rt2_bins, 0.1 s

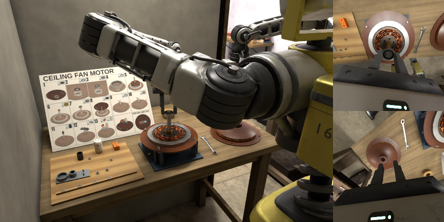R 402 -150 208, 1 0 -100, 38 93 0, 28. L 442 115 173, 0 0 -100, -40 -92 0, 33. Base. Camera -254 493 542, 80 -42 -42, -47 -88 -1

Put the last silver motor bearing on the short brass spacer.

0 128 128 128 128 128 128 191 128 128 127 128 128 128 201 128 128 128
